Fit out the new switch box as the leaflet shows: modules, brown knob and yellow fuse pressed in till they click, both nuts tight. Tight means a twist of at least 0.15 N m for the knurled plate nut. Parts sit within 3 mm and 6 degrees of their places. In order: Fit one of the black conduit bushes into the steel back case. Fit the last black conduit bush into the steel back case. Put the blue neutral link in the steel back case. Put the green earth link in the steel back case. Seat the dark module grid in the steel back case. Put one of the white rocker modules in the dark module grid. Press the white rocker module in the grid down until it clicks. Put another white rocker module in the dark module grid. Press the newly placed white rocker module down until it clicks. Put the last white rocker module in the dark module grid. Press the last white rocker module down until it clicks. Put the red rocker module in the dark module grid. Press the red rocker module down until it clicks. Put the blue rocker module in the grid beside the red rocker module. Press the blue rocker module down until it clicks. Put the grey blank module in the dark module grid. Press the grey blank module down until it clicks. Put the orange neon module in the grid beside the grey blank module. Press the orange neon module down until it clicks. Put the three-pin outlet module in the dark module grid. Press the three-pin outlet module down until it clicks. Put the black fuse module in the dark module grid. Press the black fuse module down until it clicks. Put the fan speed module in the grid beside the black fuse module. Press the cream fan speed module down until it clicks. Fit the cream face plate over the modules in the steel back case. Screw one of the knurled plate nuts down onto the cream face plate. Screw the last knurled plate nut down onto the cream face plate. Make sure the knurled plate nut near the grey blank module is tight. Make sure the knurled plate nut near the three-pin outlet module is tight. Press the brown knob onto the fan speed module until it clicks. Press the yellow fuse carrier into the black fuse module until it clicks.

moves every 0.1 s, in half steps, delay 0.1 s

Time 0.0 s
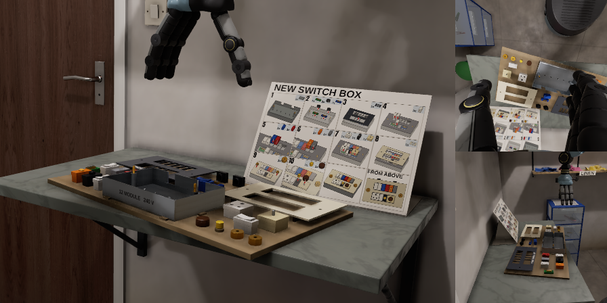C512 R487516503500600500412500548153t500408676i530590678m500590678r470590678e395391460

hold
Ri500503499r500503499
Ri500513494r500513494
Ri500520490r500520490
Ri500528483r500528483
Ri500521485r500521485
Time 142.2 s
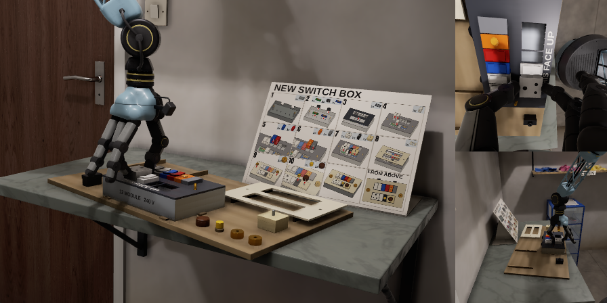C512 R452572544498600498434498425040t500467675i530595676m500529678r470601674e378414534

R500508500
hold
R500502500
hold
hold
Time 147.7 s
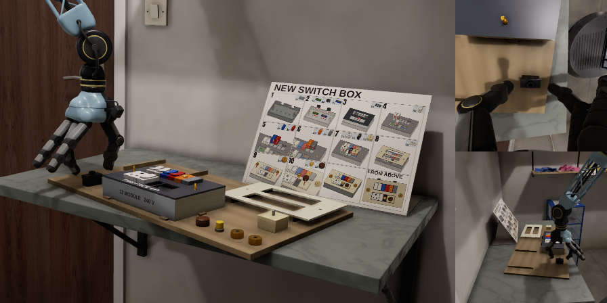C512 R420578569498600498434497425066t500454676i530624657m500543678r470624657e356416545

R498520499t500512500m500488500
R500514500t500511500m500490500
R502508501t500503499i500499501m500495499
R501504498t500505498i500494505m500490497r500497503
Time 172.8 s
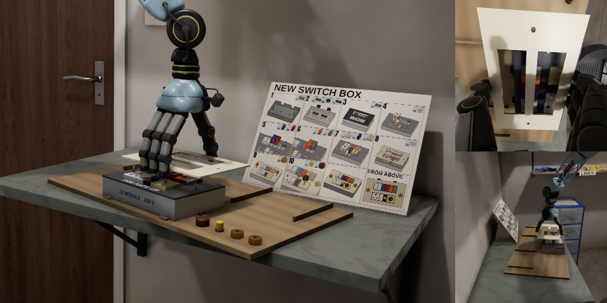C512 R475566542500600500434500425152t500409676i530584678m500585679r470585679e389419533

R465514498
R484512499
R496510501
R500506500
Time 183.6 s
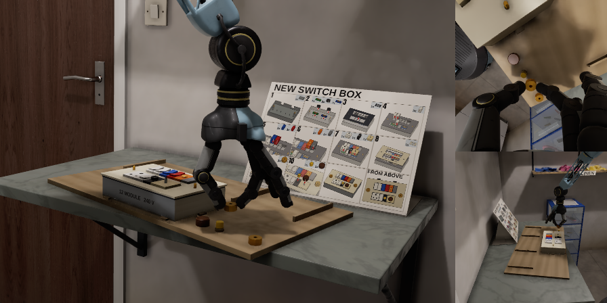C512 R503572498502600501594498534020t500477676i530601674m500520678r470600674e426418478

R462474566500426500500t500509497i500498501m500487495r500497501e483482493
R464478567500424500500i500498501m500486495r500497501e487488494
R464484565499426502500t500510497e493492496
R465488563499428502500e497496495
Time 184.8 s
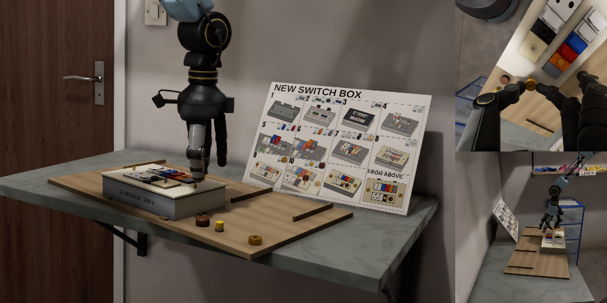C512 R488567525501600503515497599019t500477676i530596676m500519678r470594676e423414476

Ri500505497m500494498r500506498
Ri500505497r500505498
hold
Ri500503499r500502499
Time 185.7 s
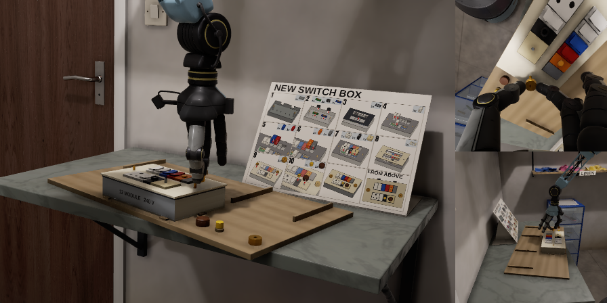C512 R487567525500600502514498599020t500477676i530603673m500520678r470602673e423414477

R492504500
R494504500
R496506501
R498508501
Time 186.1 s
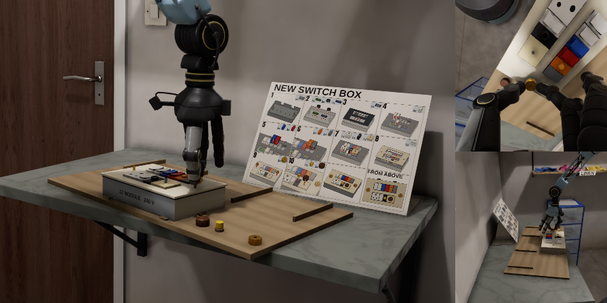C512 R486568525500600502515498599020t500477676i530603673m500520678r470602673e423414478

R498510499
R500510500
R500508500
R499506502
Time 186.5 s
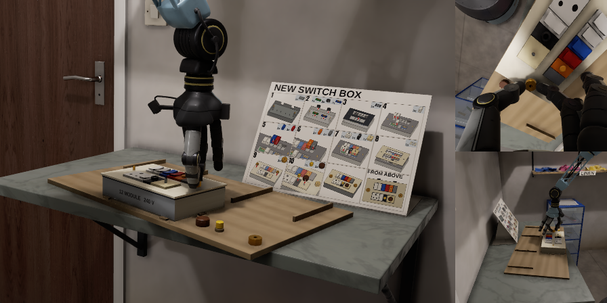C512 R485570525500600502515498599020t500477676i530603673m500520678r470602673e423415478

R500500500t500506498i500498501m500492498r500499500
Ri500496502r500497501
Ri500495502m500492497r500496502
Ri500495502r500496502
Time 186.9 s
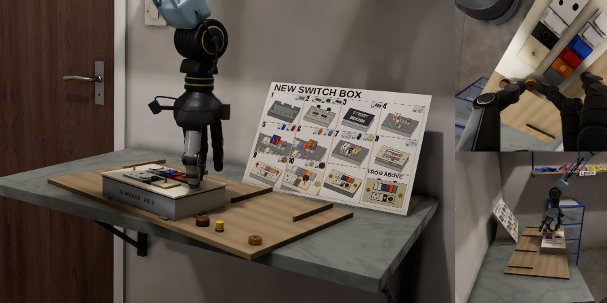C512 R485571525500600501515499599019t500477676i530601673m500520678r470600674e424415478

Ri500496502r500496502
hold
R498500501500510500500t500504498i500499500m500494498r500499500
R498500501500548500500i500503498r500503499
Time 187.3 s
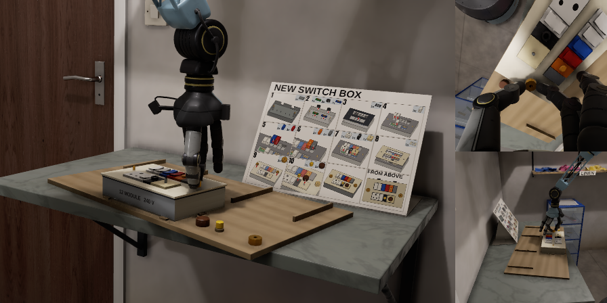C512 R485571525500600502515498599019t500477676i530596676m500520678r470596676e424415478

R498500501502588501500t500505498i500504498m500492497r500504498
R498500501502606501500t500506498i500502499m500491497r500501499
R498500499500608500500t500508498i500499501m500489497r500498501
R500502500500606500500i500497502m500489496r500497501
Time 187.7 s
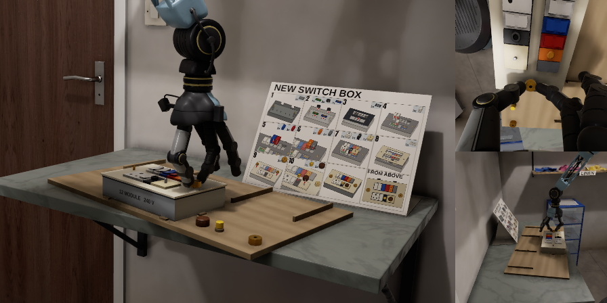C512 R485570525501600502570498571018t500478675i530598674m500519677r470598675e420414485

R500502500500606500500t500509497m500487495
R500502500500606500500i500498501r500498501
R500502500498604501500m500486495
R498500499498604501500i500499500
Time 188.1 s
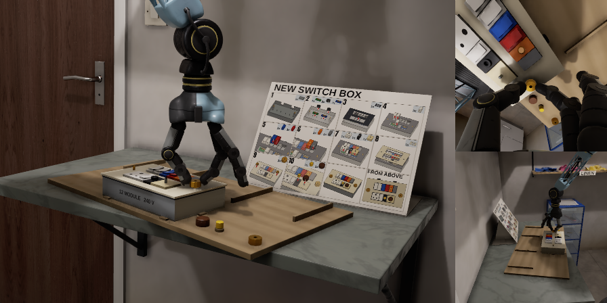C512 R485571525502600501600498502017t500479675i530596676m500518677r470595676e414413496

R498502499498606499500
R498502499498606499500t500505499i500502499m500493498r500502499
R498502499500606500500t500504499i500508496m500494498r500507497e480512546
R498502499500606500500i500510495r500510495
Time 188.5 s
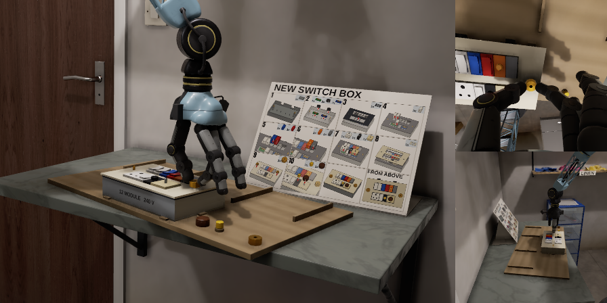C512 R485571525501600499572499431017t500479675i530596676m500519678r470596676e409415508

R499500498499604502500i500510495r500510495
R500502500498604501500i500507496r500508496
R500502500498604501500i500505497r500505497
R498500499498602499500r500503498
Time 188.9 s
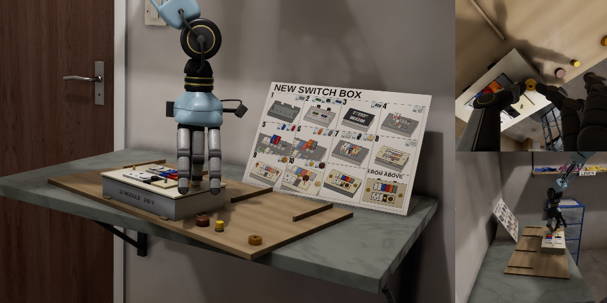C512 R485570525499600498503498400017t500478676i530607670m500518677r470608670e405418518

R498502499498600499500i500502499r500502498
R500502500500600500500r500501499
R500502500500602500500i500501499
R500502500499602502500
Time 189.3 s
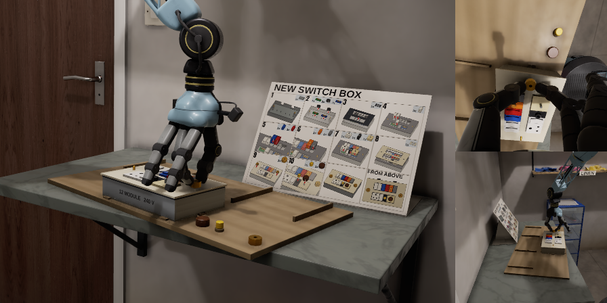C512 R485570525498600499434498424017t500478676i530610668m500518677r470610668e401423528

R498502499498598501500
R498502499498566501500
R498502499500528500500
hold
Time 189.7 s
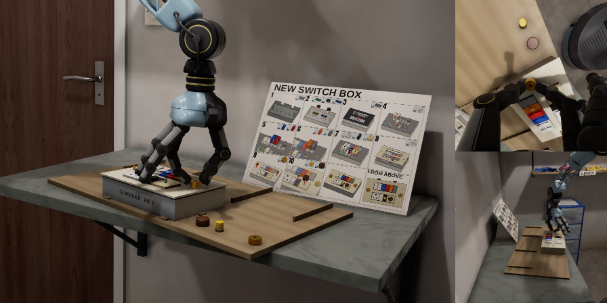C512 R485570525497600500404497473017t500478676i530610668m500518677r470610668e397428536

hold
Rt500503499m500497499
R498502499500496500500t500501500m500499500
R498500499500498500500t500499500m500501500
R498498499499494502500
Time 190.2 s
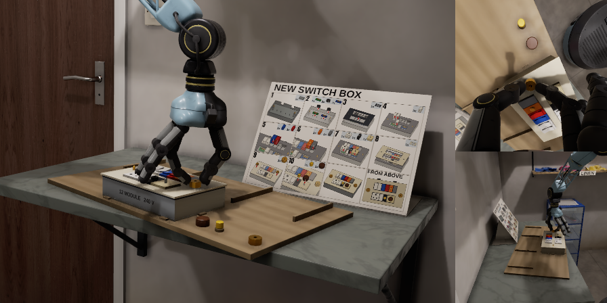C512 R485570525498600500404498473018t500477676i530610668m500518677r470610668e397427536

R500500500500462500500t500499500m500501500
R501504498500424500500t500499500m500502500
R501502498500404500500t500496500m500505500
R500498500500400500500t500495499i500506496m500507500r500507495
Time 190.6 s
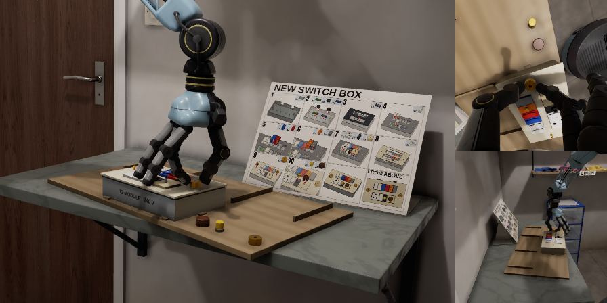C512 R485571525498600499415498448021t500476676i530610668m500520678r470610668e399426533

R500496500501400498500t500495499i500510493r500510492
R501494498500400500500t500498500i500511492m500503501r500511492
R500496500500398500500i500508493r500508494
R501500502502396501500t500501500i500505496r500505496
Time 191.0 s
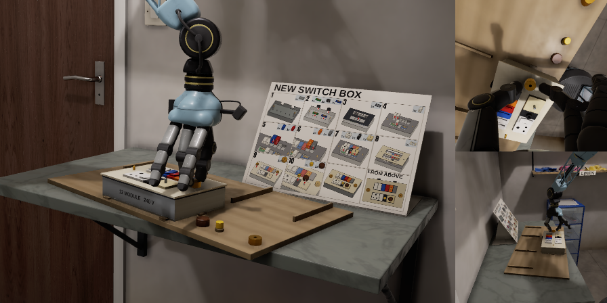C512 R485570525499600498481497402033t500471676i530620661m500526678r470621660e403419522

R500500500502396501500t500501500i500503497e525476443
R501498498502396499500r500502498
R500498500502396499500i500501499
R500500500500396500500
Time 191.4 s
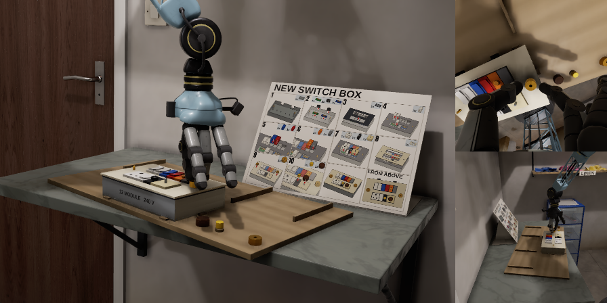C512 R485570525500600498547498412032t500471676i530624658m500526678r470624658e407416513

R500500500500394500500
R500500500502394501500
R498500499502396501500
R500500500502396501500
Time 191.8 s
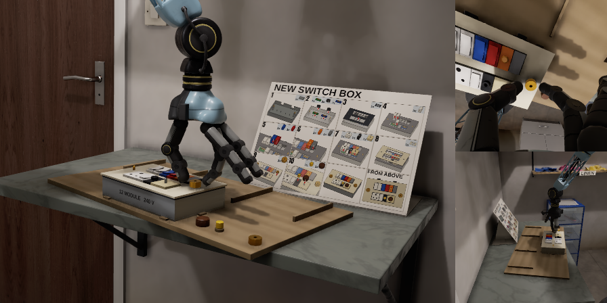C512 R485570525502600499596498470032t500471676i530625656m500526678r470625657e411413503

R500500500500396500500
R500500500501396498500
R499504502502396501500
R500504500502396501500
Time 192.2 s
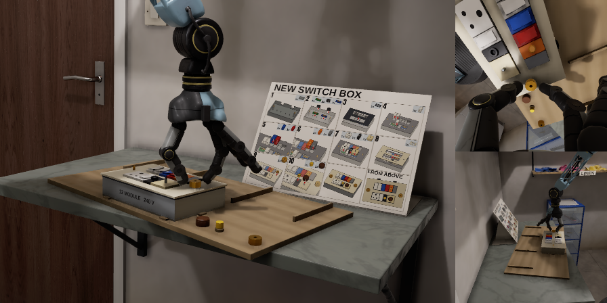C512 R485570525502600501589498545032t500471676i530625656m500526678r470625657e416413492

R501506498502396501500
R498504499502426501500
R500502500500468500500
hold
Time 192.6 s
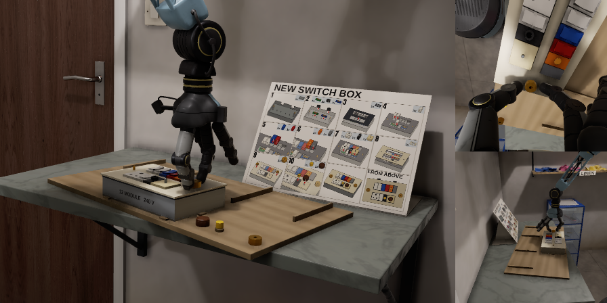C512 R485571525500600503539498592032t500471676i530625657m500526678r470625657e422414482

hold
Rm500499500
R500500500500504500500t500504500m500495500
Rt500507500m500494500
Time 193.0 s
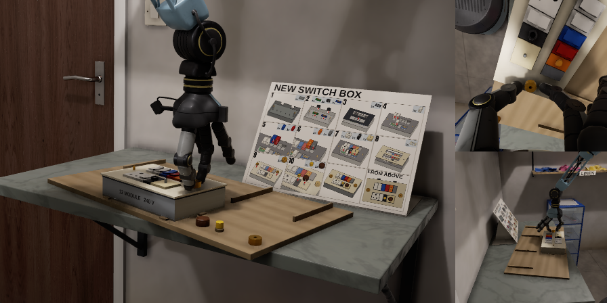C512 R485571525500600502537498593032t500471676i530625657m500526678r470625657e422414482

R500500500500512500500t500510500m500494499
R500500500500546500500t500505500m500494499
R500500500500582500500t500500499m500497499
R499500502500600500500t500503498i500496503m500491497r500496503
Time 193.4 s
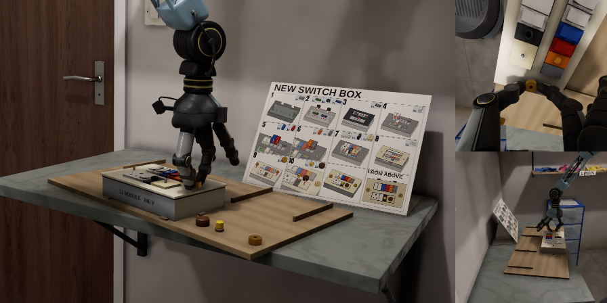C512 R485571525501600502557498582020t500477676i530625657m500520678r470625657e420414486

R499500502500606500500t500509496i500493506m500485494r500493506e478498548
R500500500499606502500t500511496i500493506m500483493r500492506
R498498499499604502500t500511496i500492506r500492506
R498498499498604499500i500492506m500484494r500492506
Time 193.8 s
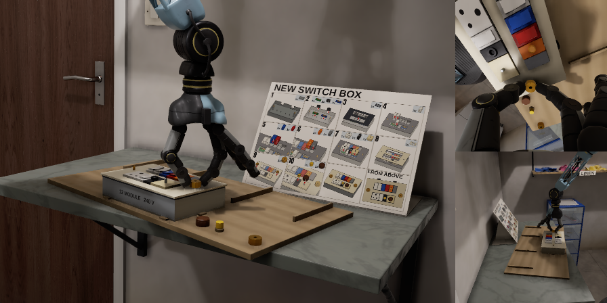C512 R485571525501600502596498528018t500477675i530619661m500519677r470619662e416414494

R498498499498604499500i500492506r500492505
R498498499498604499500i500492505r500492505
R498498499498604499500i500492505r500492505
R498498499498604499500i500492505r500492504
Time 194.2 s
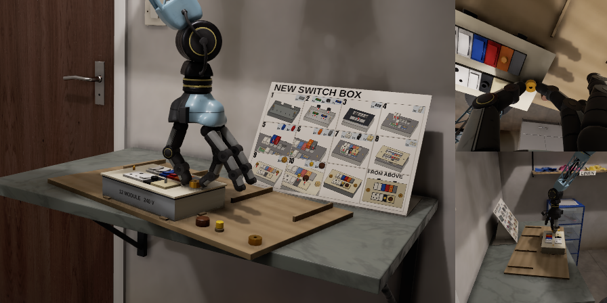C512 R485571525501600500588499453018t500478675i530610668m500519678r470609668e411415505

R498498499499604502500i500492505r500492504
R498498499499606502500i500491504r500493504
R498498499498606499500
R498498499498604499500i500495502r500496503
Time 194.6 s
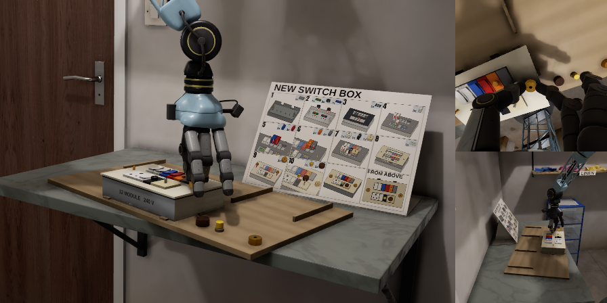C512 R485571525499600499530499405018t500478675i530600674m500519678r470600673e406418516

R498498499500600500500
R500498500500600500500
R499498502498600501500
R499498502498600501500
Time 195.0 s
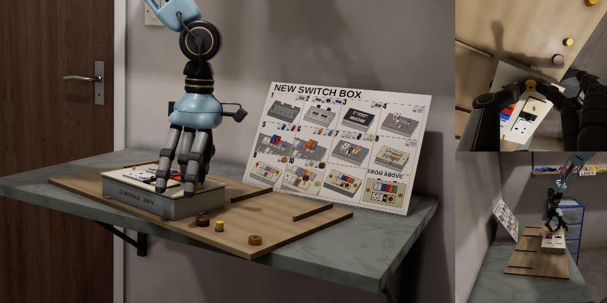C512 R485571525498600499457498410018t500478675i530595676m500519678r470596676e402422526

R499498502498600499500e484520535
R498498501500596500500
R498498501500566500500
R500498500500528500500
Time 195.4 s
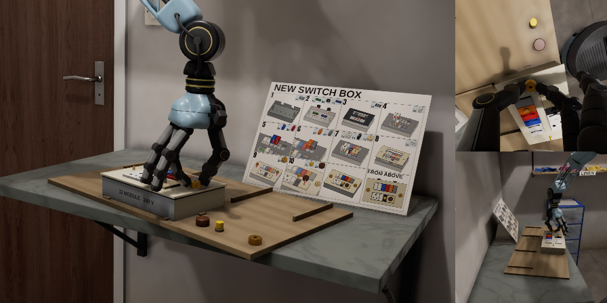C512 R485571525497600500408497462018t500478675i530595676m500519678r470596676e398427534

hold
hold
Rt500509497m500486495r500499500
R498496499500498500500t500504499m500494498
